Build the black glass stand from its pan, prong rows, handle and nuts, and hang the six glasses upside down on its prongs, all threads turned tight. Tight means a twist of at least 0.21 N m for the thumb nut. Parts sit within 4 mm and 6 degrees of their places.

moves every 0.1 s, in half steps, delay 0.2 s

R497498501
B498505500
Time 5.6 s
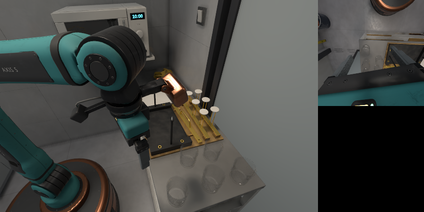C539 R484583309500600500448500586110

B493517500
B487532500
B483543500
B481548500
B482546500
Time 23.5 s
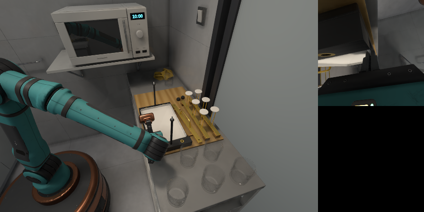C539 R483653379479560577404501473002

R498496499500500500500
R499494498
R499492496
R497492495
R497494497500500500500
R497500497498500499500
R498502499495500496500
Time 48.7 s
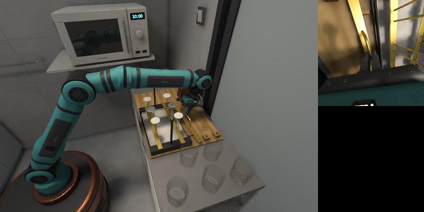C539 R536647407472596490410470468007

R487350500503502492500
R469346498505506487500
R454348493506508483500
R434362489505508485500
R417378482503506490500
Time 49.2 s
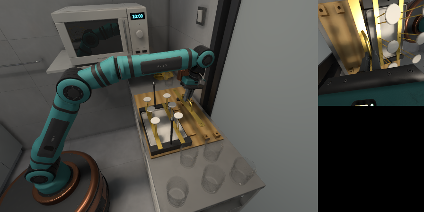C539 R534617407478597492408476470007

R392406476499504502500
R377432470497502512500
R385466471496500515500
R407490476496500515500
R438506483496500513500
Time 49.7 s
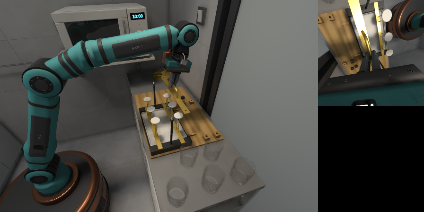C539 R513594402479598494406478473007

R463506490
R482504497
R492498500499500502500
hold
hold
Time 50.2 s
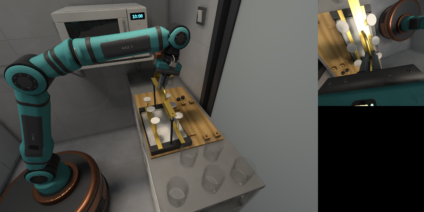C539 R502595399472596492408471474007

hold
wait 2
R496500501501500498500
R496504501501500496500
R496508501500502494500
R496510499
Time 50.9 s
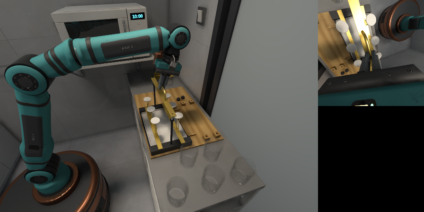C539 R502595399472596492408471474007

R498508499
R498506499
R498504501
R496506501
R496506501
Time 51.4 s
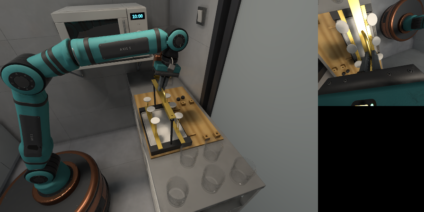C539 R502598399474596492407473475007

R498508501
R498508501
R498510501
R498510499
R498508499
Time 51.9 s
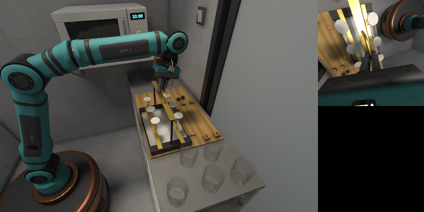C539 R502600399474596492407473475007

hold
hold
hold
R496498501500500500523
hold
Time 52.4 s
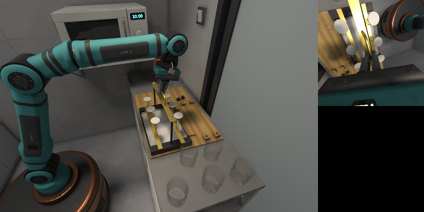C539 R502602399474596492407473475007

hold
hold
R498490501
R498472501
R503462511502494499500
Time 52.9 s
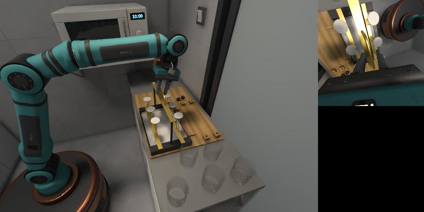C539 R502602399474596492407473475030

R512462530505482497500
R529484558509464496505
R547522589512444495500
R559556612515432495503
R563572622515426492500
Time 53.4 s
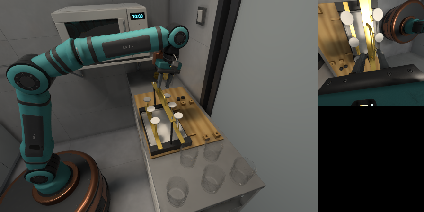C539 R505597405477597493411476460035

R565574626516424491503
R564572624516424490500
R566574624516426491503
R566574625515426490500
R565574624514428488503
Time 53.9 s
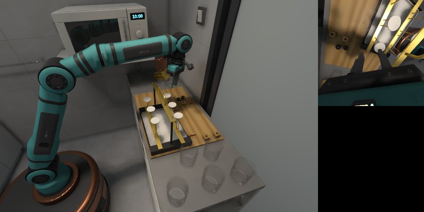C539 R520613433486599493448487416044

R565572625512428487500
R562580614511436487500
R555596591508450489500
R541600562506468492500
R527586533502484496500
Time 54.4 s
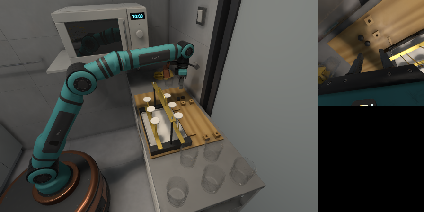C539 R536631460497600498499498400047

R513558513
hold
R500506500
hold
hold
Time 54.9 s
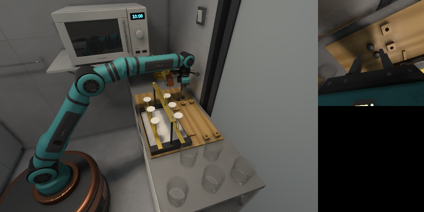C539 R541646467500600499510499400047

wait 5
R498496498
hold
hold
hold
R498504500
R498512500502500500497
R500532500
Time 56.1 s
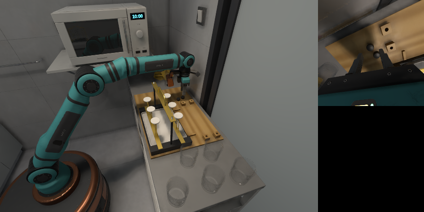C539 R541646466500600499510499400047

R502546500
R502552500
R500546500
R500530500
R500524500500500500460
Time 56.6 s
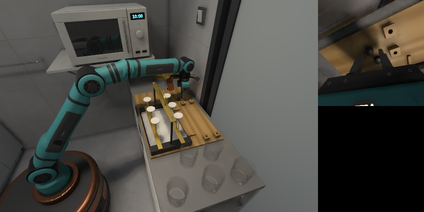C539 R541655467500600500510500400044

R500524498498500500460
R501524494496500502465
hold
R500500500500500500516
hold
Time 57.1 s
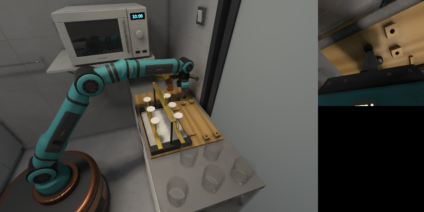C539 R541655467501600502510502401000

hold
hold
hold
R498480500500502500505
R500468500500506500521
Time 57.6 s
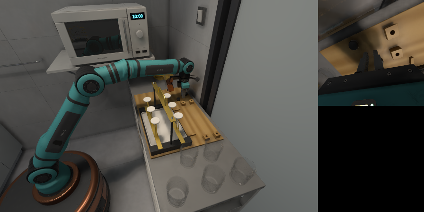C539 R542655467501600502510502400016

R502458502498524502500
R504458504498542502509
R504466504498548502500
R504472504498542502500
R502482502498528502500
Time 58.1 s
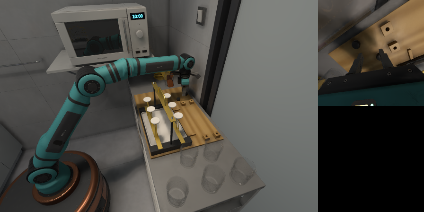C539 R542648468501600501489501401046

R500488502498516500500
R498494500500508500500
R498494500500502500503
hold
hold
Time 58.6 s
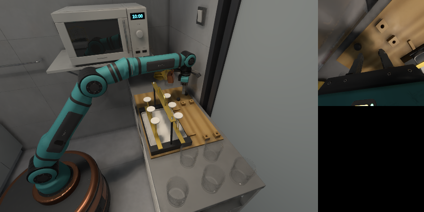C539 R543646468500600500475500403046

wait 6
R496498501
hold
hold
R498496500
hold
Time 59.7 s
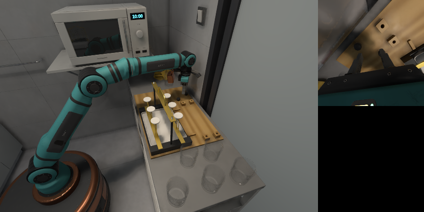C539 R543646468500600500476500403049

hold
R499498513498500490500
R502500526495500479497
R507506546491500465500
R514518554491500457500
R520536545494500467500
R525548525497500480496
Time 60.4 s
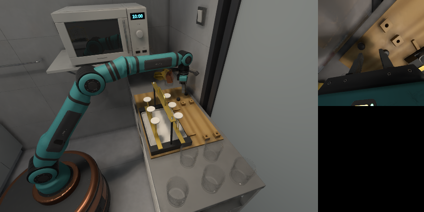C539 R543646473510599497475499403046

R524550506
R520542499500500498500
R510524498
R506512499
hold
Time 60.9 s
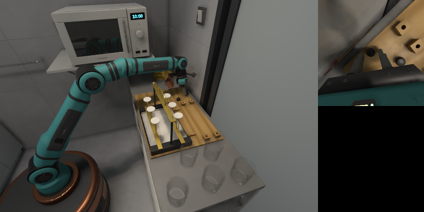C539 R549656478525597494475500403042

R500498498500500500460
R498498499500500500460
R498498499500500500466
hold
hold
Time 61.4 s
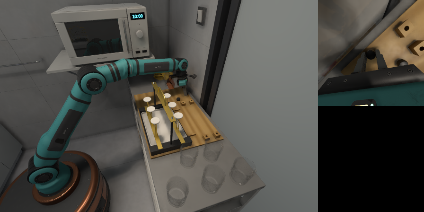C539 R549658478525597493475500403027

hold
R495486497
R488466495
R474426488
R463392476
R462376450500502500500
R467378420499504502500
R475388395497506505500
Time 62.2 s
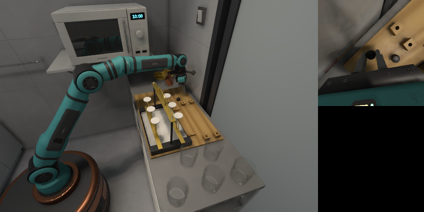C539 R546648477525597493475500403027

R477394382497508505500
R478396375499508502500
R478398373499508502500
R476402372499508502500
R474410372499508503500
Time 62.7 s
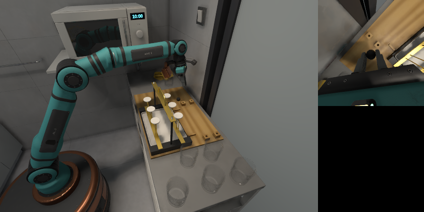C539 R540623454523597491471498404027

R468420370498508501500
R461432366498510501500
R453446362500510500500
R449458357500512500500
R443468355499512498500
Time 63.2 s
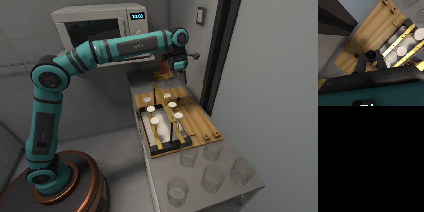C539 R534603425521597490465498406027

R440476354498512496500
R439480354500514496500
R439484356500514496500
R446492369500512496500
R452502383499510498500
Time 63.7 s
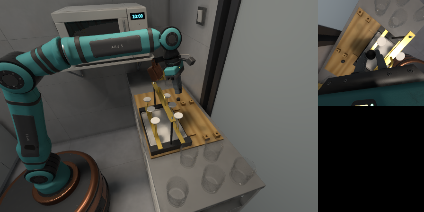C539 R522597392522597488457499410027

R462514407499506498500
R470522430
R482520455
R488512475
hold
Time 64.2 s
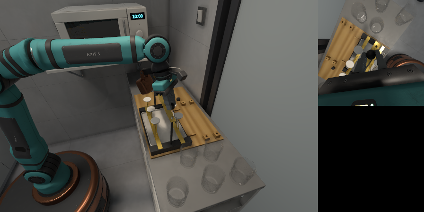C539 R512598367523597488451500413027

hold
hold
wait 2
R499498498
R501502497
R504504495
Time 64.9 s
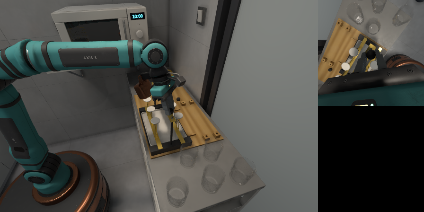C539 R511600363523597487451500413027

R506506494
R506506494
R504506495
R502506499
R500508500
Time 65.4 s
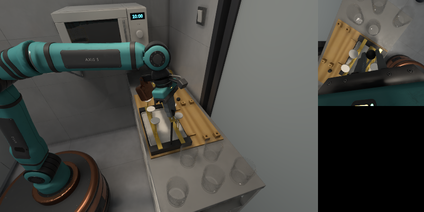C539 R513602362523597487451500413027

R498508501
R497510499
R496508500
R496506500
R498504501
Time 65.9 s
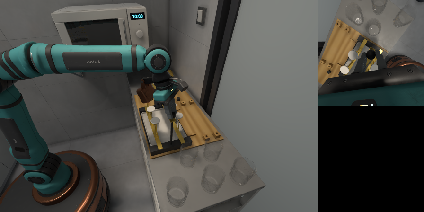C539 R513605362523597487451500413027

R498502501
hold
hold
R496496500500500500517
hold
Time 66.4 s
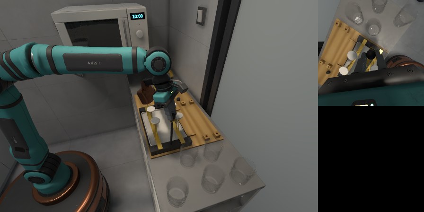C539 R513606362523597487451500413027

hold
hold
R498498501
R498498501503500505500
R498498501506500510500
R498500501511498519500
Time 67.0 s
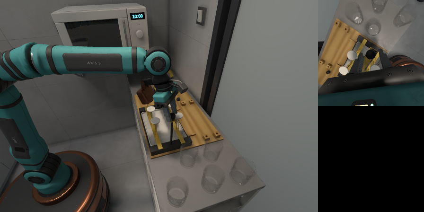C539 R513606362522597487451500413044

R497502502514498524500
R496500500515498526500
R496500500515498526500
R496498500511494519500
R498498501506490511500
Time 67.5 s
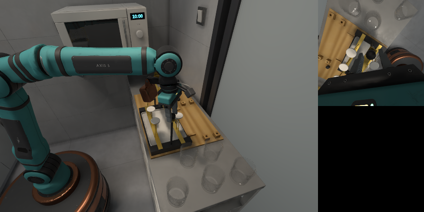C539 R513607362507600496452500412044

R496498502502490504500
R496496502500494500500
hold
R498496501499500498460
R496496502500500500460
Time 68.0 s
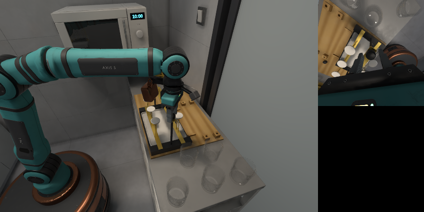C539 R513607362500600500457500410044

R496498502500500500466
hold
hold
hold
R496498500500544500500
R496498500500590500500
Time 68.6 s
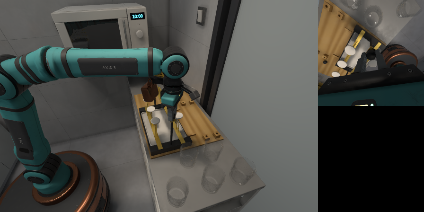C539 R513607362500600500457500410027

R496498500500622500500
R497498500500630500500
R497498500501630498500
R497498501501630498500
R498498501501630498500
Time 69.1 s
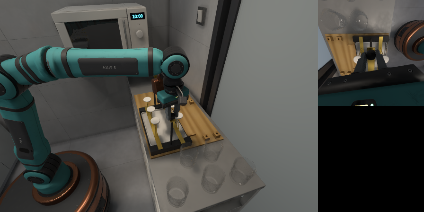C539 R513607362500600500407500463027

R496498502500630500500
R496498501500630500500
R498498501500630500500
R497498499499630498500
R497498500499630499500
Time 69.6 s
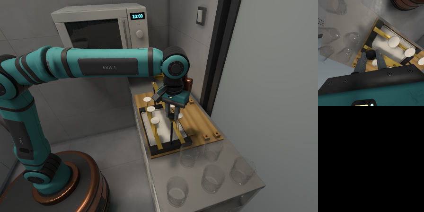C539 R513607362500600500420500560027

R497498500500628500500
R497498501500628500500
R498498502500630500500
R498498500500630500500
R498498500500630500500
